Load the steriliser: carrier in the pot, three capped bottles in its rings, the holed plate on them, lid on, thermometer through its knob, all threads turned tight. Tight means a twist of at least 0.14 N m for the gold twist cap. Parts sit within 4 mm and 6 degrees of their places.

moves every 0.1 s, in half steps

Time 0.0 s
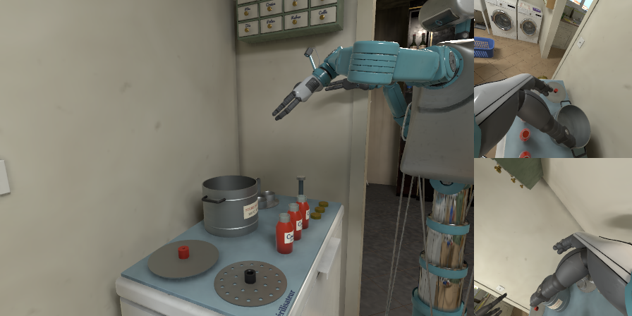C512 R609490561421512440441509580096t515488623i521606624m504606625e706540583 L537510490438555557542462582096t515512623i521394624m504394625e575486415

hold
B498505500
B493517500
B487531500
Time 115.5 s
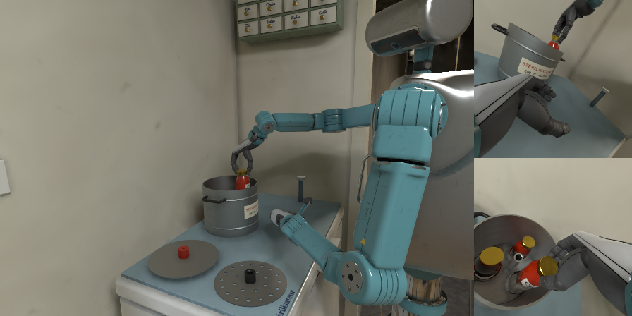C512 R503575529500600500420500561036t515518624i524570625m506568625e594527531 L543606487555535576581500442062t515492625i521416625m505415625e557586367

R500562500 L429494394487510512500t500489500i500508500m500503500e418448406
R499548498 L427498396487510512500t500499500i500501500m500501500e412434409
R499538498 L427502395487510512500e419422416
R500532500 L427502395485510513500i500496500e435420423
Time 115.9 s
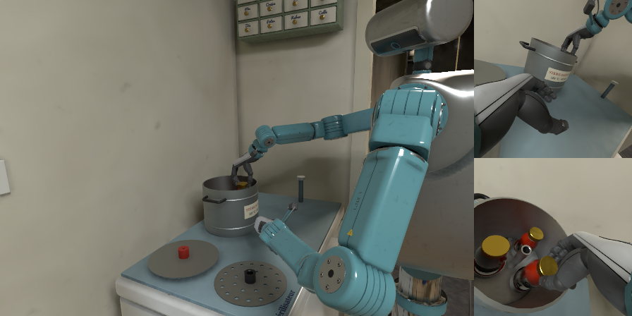C512 R503587529500600500420500561036t515518624i524570625m506568625e594533529 L528606465556547568577501436055t515488625i521419625m505417625e540573348

R502528499 L427502395485510513500e459430433
R502526499 L429502394485510513500
R500518500 L429502394487510512500
R500512500 L429502396486510510500
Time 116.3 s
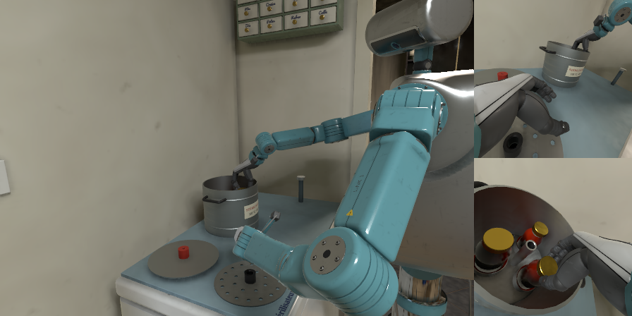C512 R503593529500600500420500561036t515518624i524570625m506568625e594536528 L512607442555559559572501431058t515490625i521417625m505417625e535560335

R500504500 L433502401486510510500
R500502500 L440504409486510510500
L460518437490506509500
L479528465495504506500
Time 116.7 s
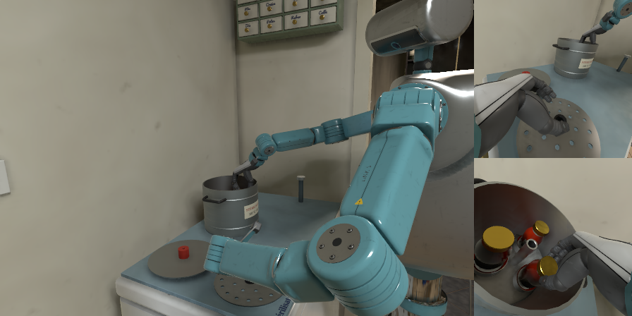C512 R503594529500600500420500561036t515518624i524570625m506569625e594536528 L500609424554568550568500426058t515490625i521417625m505417625e534555330

L492528488
L497518497498500501500
L502512501
hold
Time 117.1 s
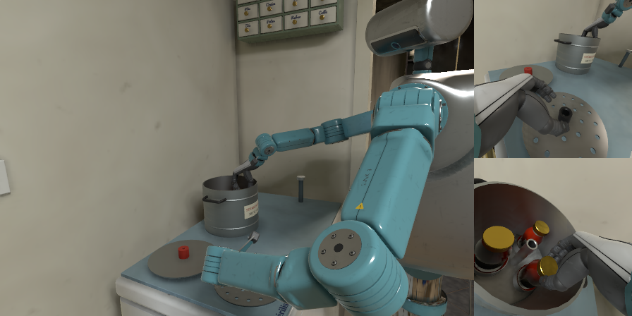C512 R503594529500600500420500561036t515518624i524570625m506569625e594536528 L499613422554569549567500426058t515490625i521417625m505417625e535557331

hold
L500500500
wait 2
R500502500t501513498i499493499m500494499
Rt501500500i500499500m500499500
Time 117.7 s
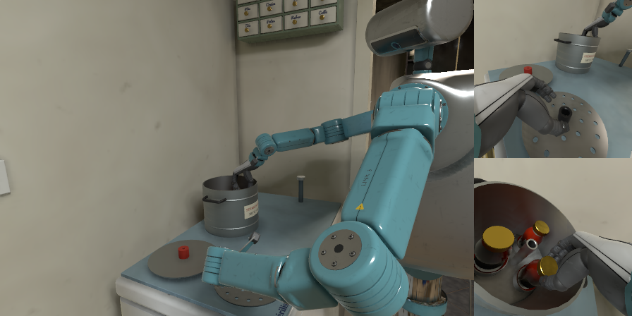C512 R503594530500600500420500561037t515518624i524571625m506569626e594536528 L499614422554569549567500426058t515490625i521417625m505417625e535557332

Rt500499500i500501500m500501500
Rt500498500i500501500m500501500
Rt500498500i500502500m500502500
Rt500498500i500503500m500503500
Rt500493500i500510500m500512500
Rt500496500i500508500
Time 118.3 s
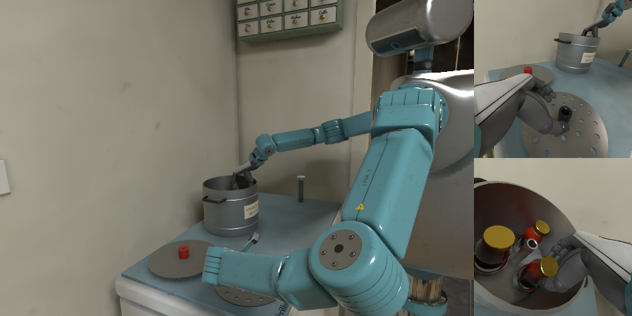C512 R503594529500600500420500561051t515512625i524578626m506577626e594536528 L499614422554569549567500426058t515490625i521417625m505417625e535557332

Rt500498500m500507500
hold
R500484500 L504508505
R500458500t500501500 L510520514
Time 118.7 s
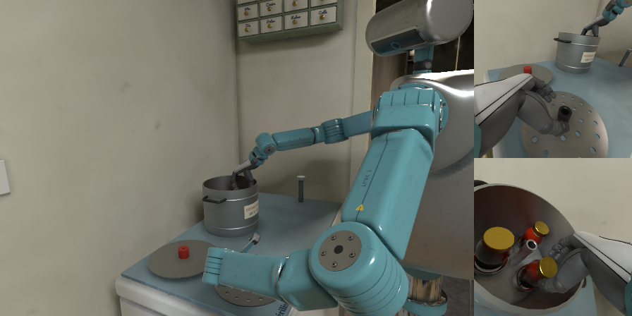C512 R503592529500600500420500560055t515511624i524581626m506582626e594536528 L500615423554569549567500426058t515490625i521417625m505417625e535558332

R500424500 L516528518
R502396499e501446518 L518526518
R516384512500496500500e515440531 L515520514
R540396530500492500500e541448546 L511514509
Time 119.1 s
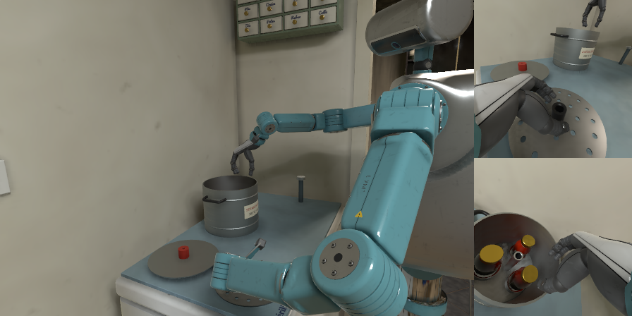C512 R505571531500600500419500559054t515512624i524581626m506581626e596526532 L503620426554569549567500426058t515490625i521417625m505417625e537561334

R570430552500486500500 L508508506
R591470569500480500500 L506504505
R604498577499476498500
R609508580498476499500
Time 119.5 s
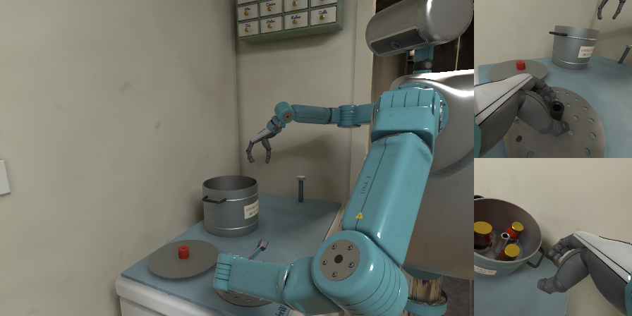C512 R524565545500600501412499547054t515512624i524581626m506581626e615523545 L504621427554569549567500426058t515490625i521417625m505417625e537562335

R609508580498476499500e625498540
R609508580500476500500e621490529
R608506581500476500500
R608506581499476498500
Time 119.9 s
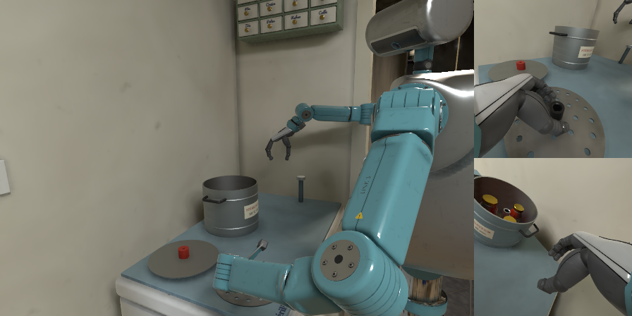C512 R547566562499600500405499530054t515512624i524581626m506581626e641523552 L504621427554569549567500426058t515490625i521417625m505417625e537562335

R607508579499476498500
R607512579500476500500
R599530573500478500500
R580560559500482500500
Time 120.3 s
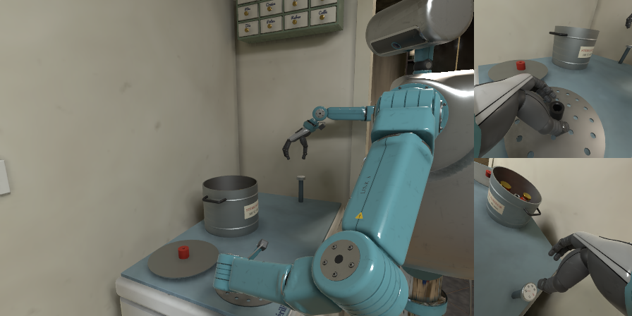C512 R569571577499600500401499515054t515512624i524581626m506581626e659522551 L504620427554569549567500426058t515490625i521417625m505417625e537562335

R554574540499488498500
R527570519499494498500
R508550506
R500532500
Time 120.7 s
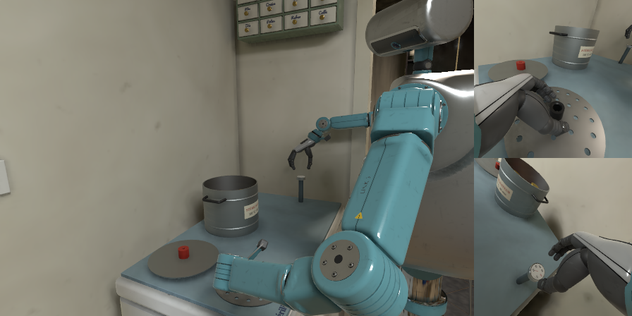C512 R574583581499600499401499511054t515512624i524581626m506581626e662525550 L504621427554569549567500426058t515490625i521417625m505417625e537562335

R500516500
R500510500
hold
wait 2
Lt500495500i500505500m499505500
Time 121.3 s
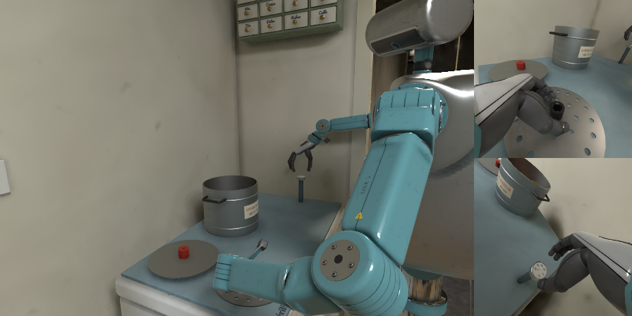C512 R574585581500600499401500511054t515512624i524581626m506581626e661526550 L504621427554569549567500426058t515490625i521417625m505417625e537562335

hold
Li500505500m500505500
Lt500496500i500505500m500505500
Lt500496500i500505500m500505500
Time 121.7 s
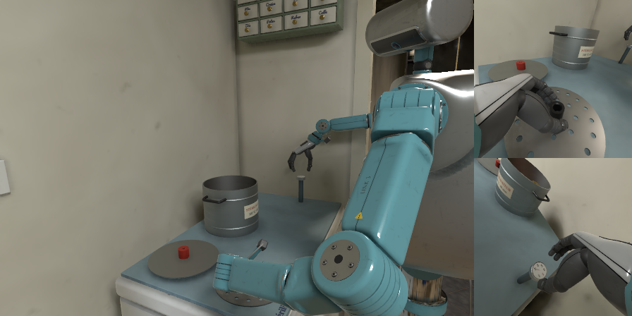C512 R574585581500600499401500511054t515512624i524581626m506581626e661526550 L504621427554569549567500426048t515485625i521422625m504422625e537562335

Lt500496500i500505500m500505500
Lt500496500i500505500m500505500
Lt500496500i500505500m500505500
Lt500495500i500505500m500505500
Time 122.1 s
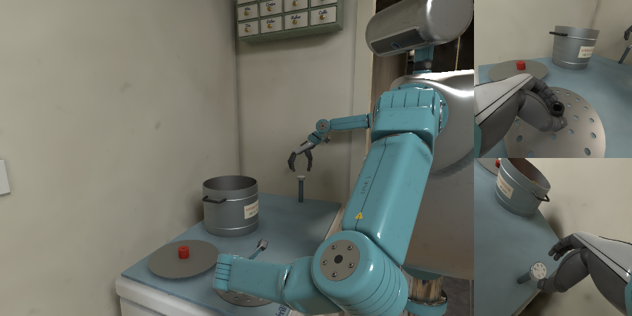C512 R574585581500600499401500511054t515512624i524581626m506581626e661526550 L504621427554569549567500426037t515480625i521429625m504429625e537562335

Lt500495500i500505500m500505500
Lt500495500i500505500m500505500
Lt500495500i500500499m500502500
Lt500495499i500503499
Lt501485496i500509497m500504498
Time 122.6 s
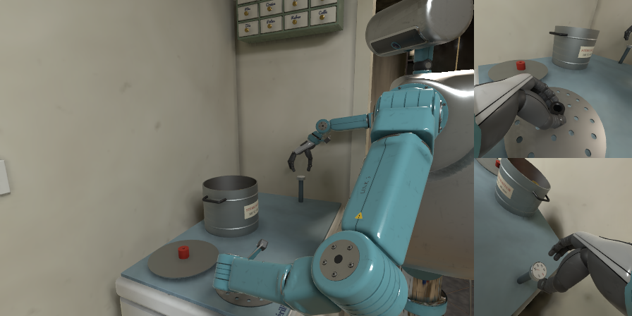C512 R574585581500600499401500511054t515512624i524581626m506581626e661526550 L504621427554569549567500426028t515475625i521432625m504432626e537562335

Lt502477493i499516496m500508497
Lt502474491i499518495m500509496
L499490504m501510497
L498472513
L494444529502500499500i499518494e474472495
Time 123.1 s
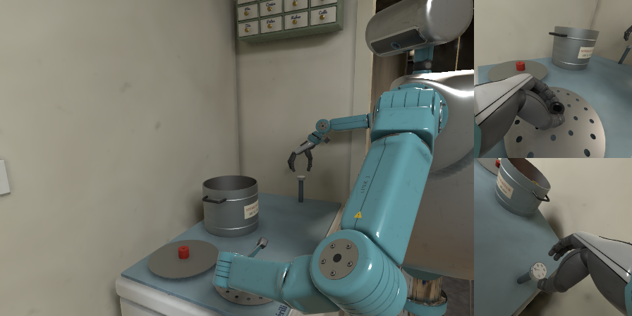C512 R574585581500600499401500511054t515512624i524581626m506581626e661526550 L504619428554569549567500426026t514474624i521434625m504433625e536561335

L493416540
L492398548
L491388553
L491384555
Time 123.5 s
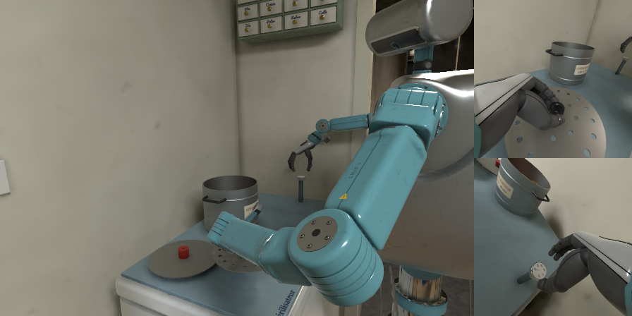C512 R574585581500600499401500511054t515512624i524581626m506581626e661526550 L502599437554569549567500426026t514474624i521434625m504434625e528553335

L492384557
L490388564t505474491
L487396577
L485412590500500500500
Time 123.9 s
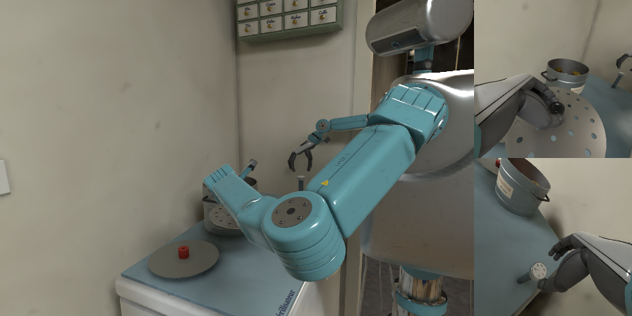C512 R574585581500600499401500511054t515512624i524581626m506581626e661526550 L500577451554569549567500426025t515474624i521434625m504434625e519550343

L483430603
L482452616501500502500
L482474622499500504500
L481490627
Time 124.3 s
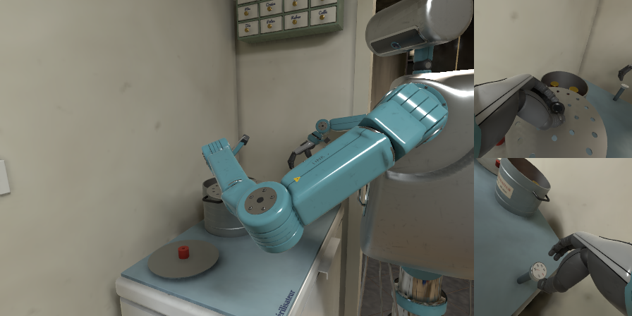C512 R574585581500600499401500511054t515512624i524581626m506581626e661526550 L497567474553570548567500425025t515474624i521434625m504434625e511552367

L481498627499498502500
L481502627499498502500
L481502625499500504500
L480502616499500504500
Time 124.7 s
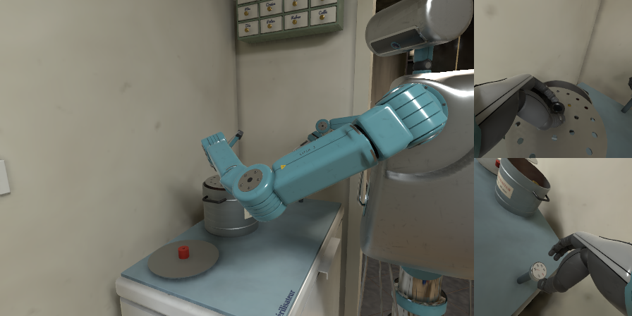C512 R574585581500600499401500511054t515512624i524581626m506581626e661526550 L493567501553571546566500425025t515474624i521434625m504434625e510550395

L482502601499498504500
L487506577
L492512550
L493514527501498502500
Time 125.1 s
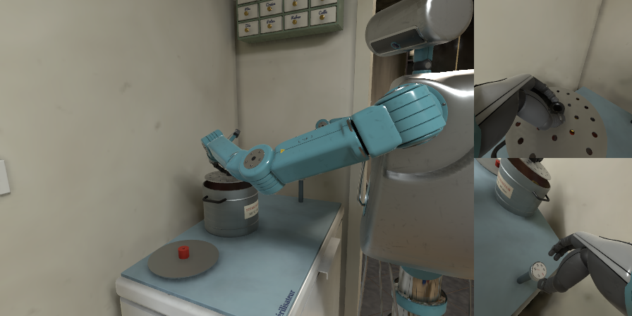C512 R574585581500600499401500511054t515512624i524581626m506581626e661526550 L490569518551572546567500425025t515474624i521434625m504434625e515543413

L495514512
L497510503
L498506501500500500500
hold
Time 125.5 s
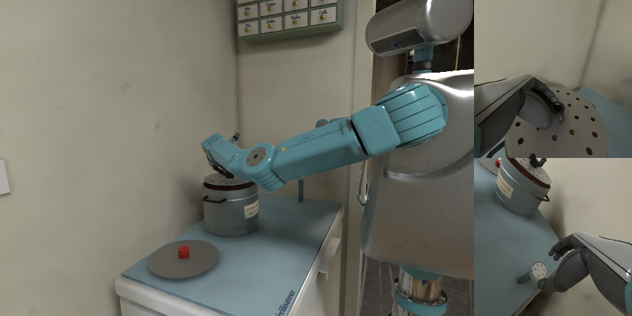C512 R574585581500600499401500511054t515512624i524581626m506581626e661526550 L490571520551573546567500426025t515474624i521434625m504434625e516543416

hold
L501498498
hold
hold
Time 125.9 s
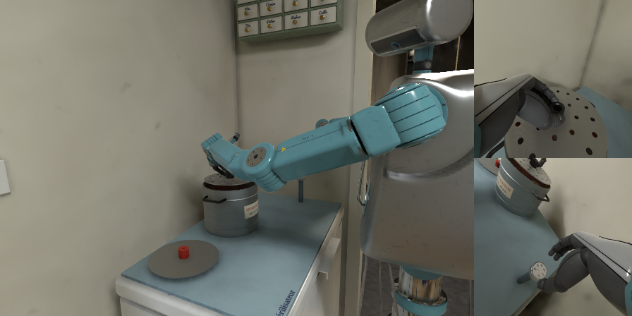C512 R574585581500600499401500511054t515512624i524581626m506581626e661526550 L490571520551573546567500426025t515474624i521434625m504434625e516543416

L500506500502500501500
L498516501504500501500
L500526500
L500530500
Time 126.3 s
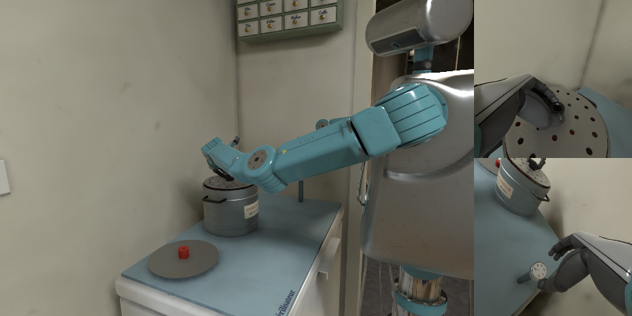C512 R574585581500600499401500511054t515512624i524581626m506581626e661526550 L490575520550572547567502426025t515474624i521434625m504434625e517545416

L500538500
L500538500
L500534500
L500528500
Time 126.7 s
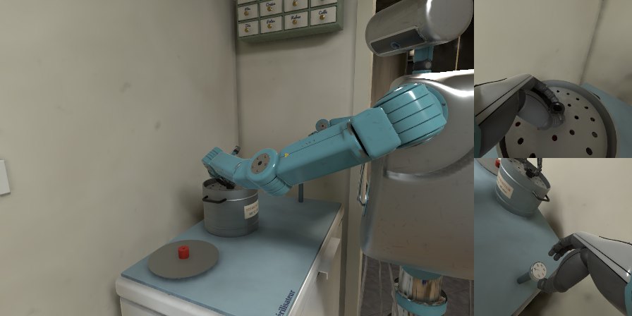C512 R574585581500600499401500511054t515512624i524581626m506581626e661526550 L490583520551572547567502426025t515474624i521434625m504434625e519547417

L499520498
L499512498
L500506500
hold
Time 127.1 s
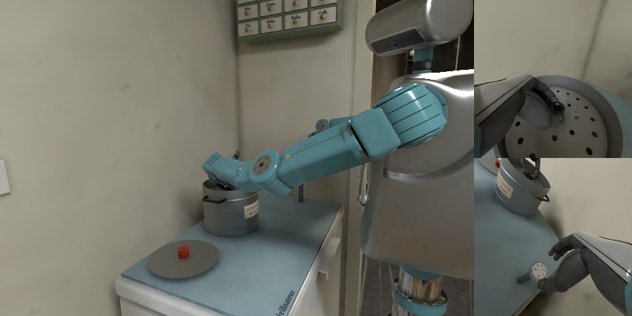C512 R574585581500600499401500511054t515512624i524581626m506581626e661526550 L490587520551572547567502426025t515474624i521434625m504434625e520548418

L500498500
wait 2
L500500500t501487497i500509498m500505498
Lt499500500i500501500m500501500
Lt500501500i500499500m500499500
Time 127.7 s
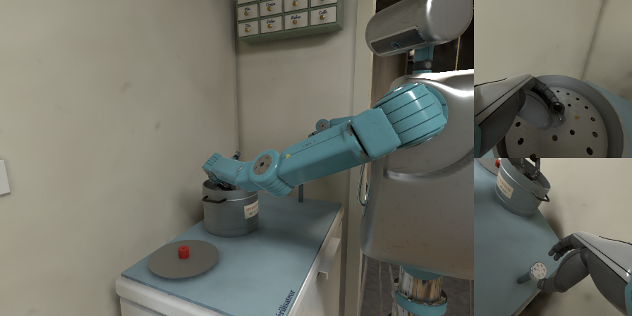C512 R574585581500600499401500511054t515512624i524581626m506581626e661526550 L490587520550572548567502426028t515476625i521433626m504434626e520548419

Lt500501500i500498500m500498500
Lt500501500i500498500m500497500
Lt500502500i500497500m500497500
Lt500508500i500492500m500492500
Lt500512500i500487500m500487500
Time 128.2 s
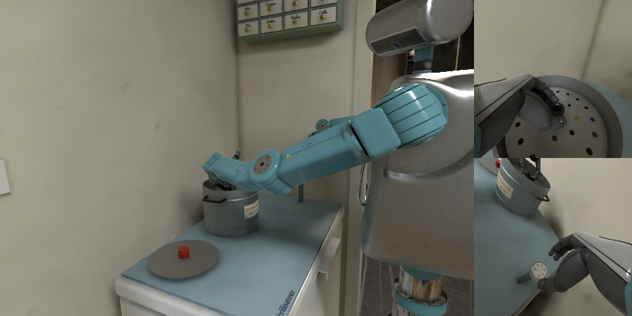C512 R574585581500600499401500511054t515512624i524581626m506581626e661526550 L490587520551572547567502426039t515481625i521426626m504427626e520548419

Lt500511500i500488500m500488500
hold
hold
hold
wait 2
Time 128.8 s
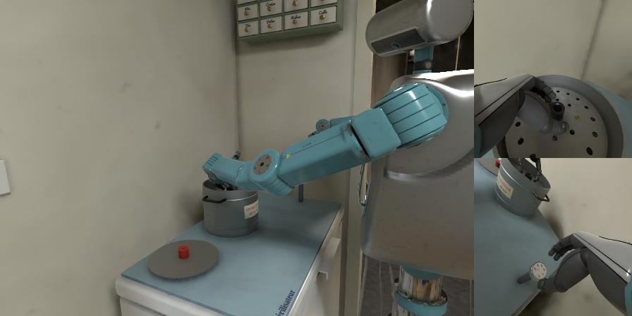C512 R574585581500600499401500511054t515512624i524581626m506581626e661526550 L490587520551572547567502426058t515489625i521417626m504417626e520548419

L497486497
L493460492
L484432480502498499500
L473412464502496499500e460480451
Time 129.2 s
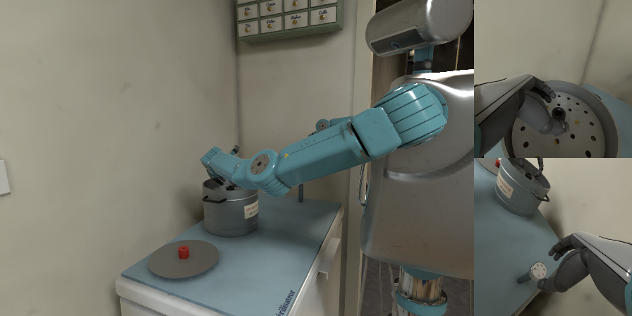C512 R574585581500600499401500511054t515512624i524581626m506581626e661526550 L488579518550572548567502426058t515489625i521417626m504417626e518547415

L458424437502492499500e456488430
L448458409501486498500
L440490389503482495500
L438504383505480494500
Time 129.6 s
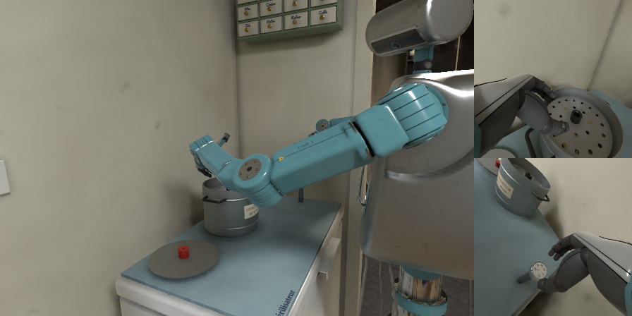C512 R574585581500600499401500511054t515512624i524581626m506581626e661526550 L477569501546571554574502433058t515489625i521417626m504417626e510547397

L440508382505478494500
L440510382505478496500
L440512384503480497500
L438516385503480495500e505500411
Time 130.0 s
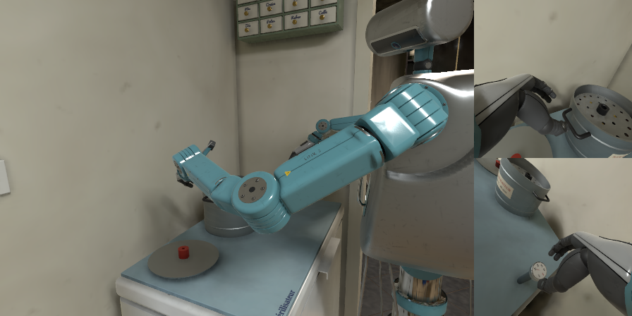C512 R574585581500600499401500511054t515512624i524581626m506581626e661526550 L464571477539568563584502446058t515489625i521417626m504417626e510551376

L442528388503480495500
L446548395503480497500
L456576415503484497500
L467602439501488498500
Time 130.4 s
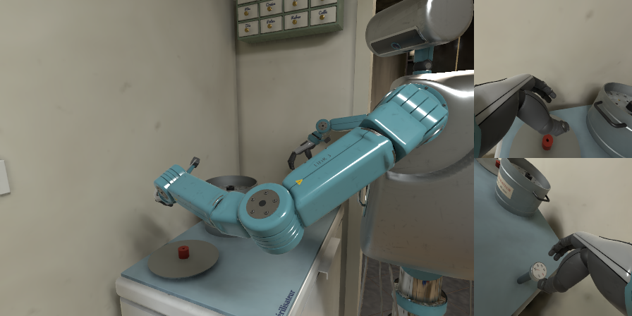C512 R574585581500600499401500511054t515512624i524581626m506581626e661526550 L453580455532565569591501458058t515489625i521417626m504417626e513553362

L478618463
L490620482500496500500
L498606494
L500578500
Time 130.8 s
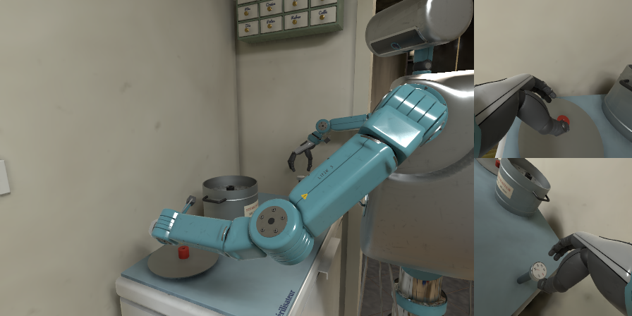C512 R574585581500600499401500511054t515512624i524581626m506581626e661526550 L450604450530564571592500461058t515489625i521417626m504417626e517562368

L501550502
L501528502
L500514500
L500508500
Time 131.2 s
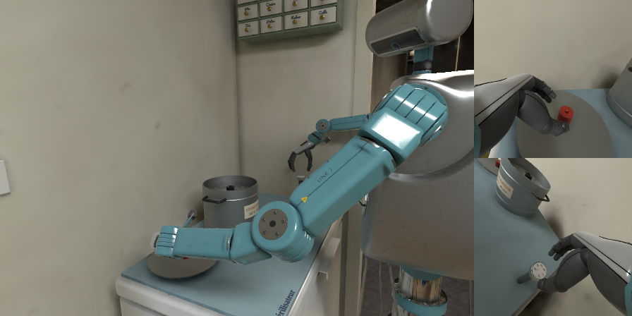C512 R574585581500600499401500511054t515512624i524581626m506581626e661526550 L450611450530564571592501461058t515489625i521417626m504417626e518564372

hold
hold
hold
L503510510
L506520521499500498500
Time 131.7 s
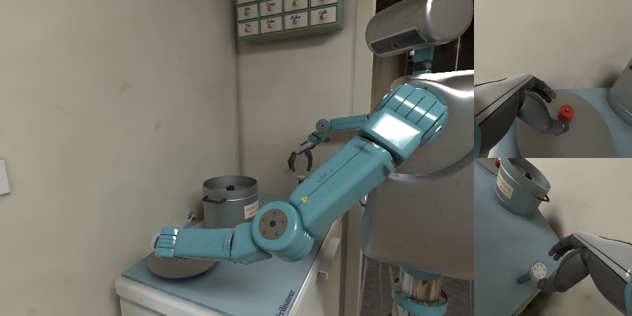C512 R574585581500600499401500511054t515512624i524581626m506581626e661526550 L450613451530565570592501461058t515489625i521417626m504417626e519564374

L508524527
L509522524
L508520521
L508518519
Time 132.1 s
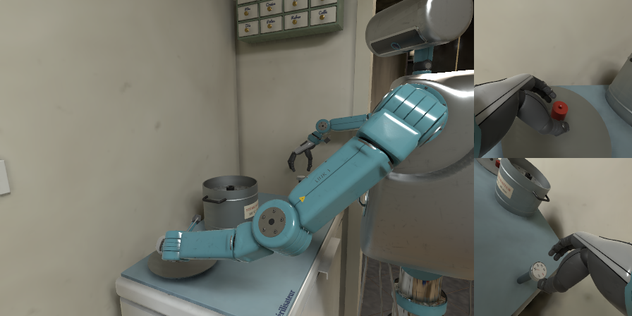C512 R574585581500600499401500511054t515512624i524581626m506581626e661526550 L452617456530564570592500461058t515489625i521417626m504417626e519565379

L503510511
hold
hold
Lt500495500i500502500m500503500
Lt500493500i500505500m500505500
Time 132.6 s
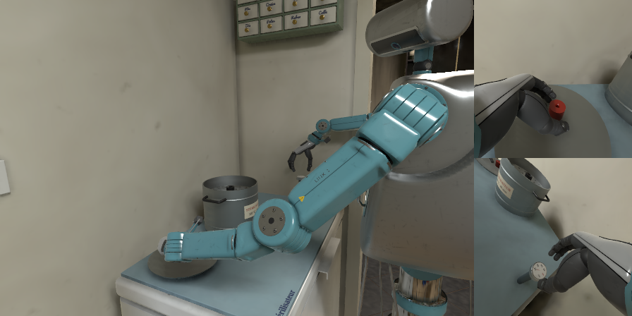C512 R574585581500600499401500511054t515512624i524581626m506581626e661526550 L453619457530564570592500461055t515488625i521417626m504418626e519565381

Lm500505500
Lt500495500i500505500m500506500
Lt500496500i500505500m500506500
Lt500496500i500506500m500506500
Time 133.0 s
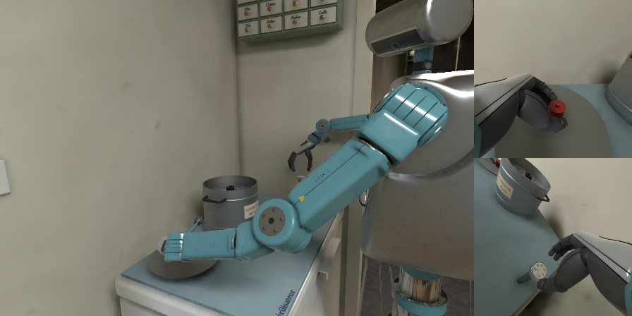C512 R574585581500600499401500511054t515512624i524581626m506581626e661526550 L453619457530564570592500461042t515481625i521424626m504426626e519565381

Lt500496500i500506500m500506500
Lt500496500i500506500m500506500
Lt500495500i500506500m500506500
Lt500495500i500506500m500501500
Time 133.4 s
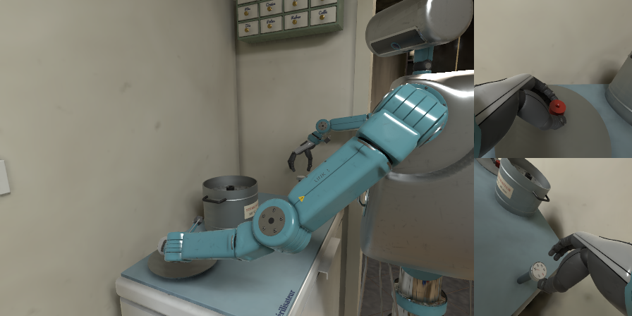C512 R574585581500600499401500511054t515512624i524581626m506581626e661526550 L453619457530564570592500461031t515477625i521430626m504431626e519565381

Lt500495499i500501499m500500499
Lt500494499i500505499m500504499
Lt501485496i500511497m500508498
Lt502477493i500518495m500511497
L502496499t502474491i499518494m500511496
L502478501i499518494m500511496
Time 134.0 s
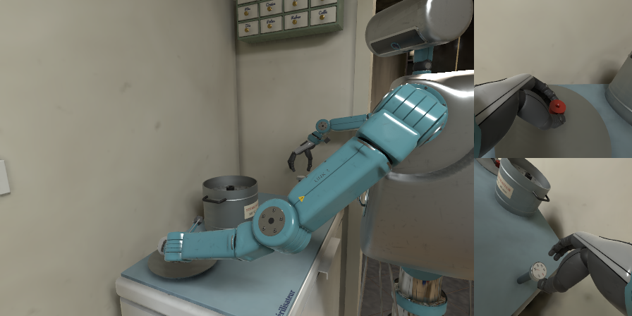C512 R574585581500600499401500511054t515512624i524581626m506581626e661526550 L453619457530565570592500461028t515474624i521432625m504432626e520565381

L501450504
L500414506t504474492e485478450
L502392506e478466442
L504374507e475460445
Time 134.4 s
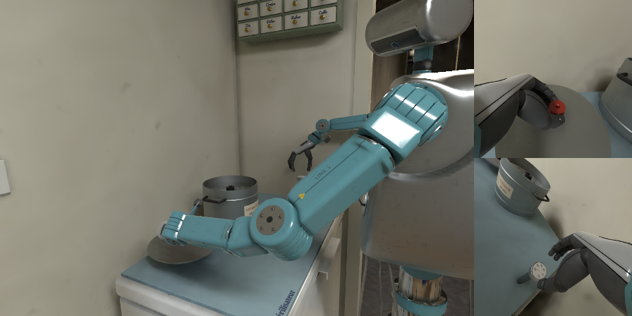C512 R574585581500600499401500511054t515512624i524581626m506581626e661526550 L453604458530565570592500461028t514475624i521433625m504432625e517562371

L507368510e474458456
R500500500 L511366517e474454470
L517370528e475456487
L531388553e477468513
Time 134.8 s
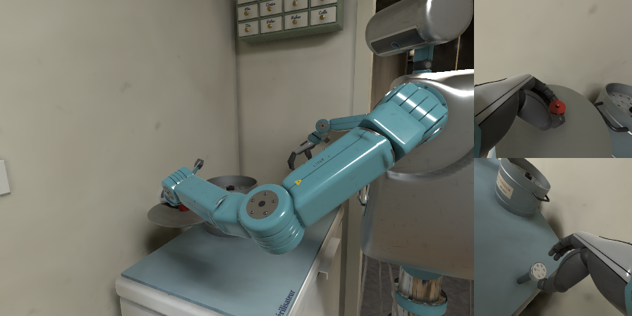C512 R574585581500600499401500511054t515512624i524581626m506581626e661526550 L455577462530565570592500461028t514475624i521433625m504432625e512552365

L546412576500502500500e482480537
L559446599498502501500e488494558
L566472608
L569494613498500501500
